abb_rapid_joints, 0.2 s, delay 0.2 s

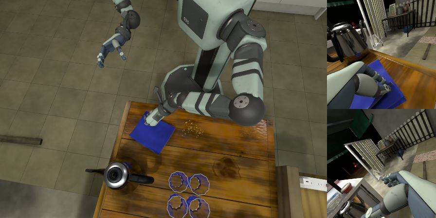R joints 137 13 8 137 -56 59 20, 496 -43 986, 45 89 -10, 87 -46 -15, 81, tips 13 -10 103, 18 89 104, 3 90 105, -11 90 102. L joints 106 45 40 123 16 45 -5, 494 148 750, 19 -49 -85, -93 -38 0, 0, tips 12 -30 106, 14 -42 105, 5 -37 62, -8 -34 55. Torso joints 621. Camera 572 418 1548, -20 -30 -93, -81 59 -2
T_ROB_R: MoveAbsJ [137.2,13.4,7.5,137.1,-55.7,59.1,20.3], vmax, fine, tool0;
T_ROB_R: g_MoveTo 80.6;
T_ROB_R: Set_thumb [12.5,-10.3,103.3];
T_ROB_R: Set_index [17.8,89.0,104.3];
T_ROB_R: Set_middle [3.3,89.6,105.3];
T_ROB_R: Set_ring [-10.6,89.9,102.2];
T_ROB_L: MoveAbsJ [106.4,44.9,40.3,122.6,16.4,45.2,-4.9], vmax, fine, tool0;
T_ROB_L: g_MoveTo 0.0;
T_ROB_L: Set_thumb [12.4,-30.4,105.7];
T_ROB_L: Set_index [14.0,-42.2,105.2];
T_ROB_L: Set_middle [5.2,-36.8,61.6];
T_ROB_L: Set_ring [-8.4,-33.9,54.7];
Set_torso [620.7];

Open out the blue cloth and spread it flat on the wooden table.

T_ROB_R: MoveAbsJ [137.2,13.4,7.5,137.1,-55.6,59.1,20.4], vmax, fine, tool0;
T_ROB_L: MoveAbsJ [110.6,45.4,41.3,124.7,22.1,43.7,-0.4], vmax, fine, tool0;
T_ROB_L: g_MoveTo 0.3;
T_ROB_L: Set_thumb [14.5,-51.2,98.7];
T_ROB_L: Set_index [16.8,-25.7,98.7];
T_ROB_L: Set_middle [5.2,-36.8,57.3];
T_ROB_L: Set_ring [-8.4,-34.0,51.7];
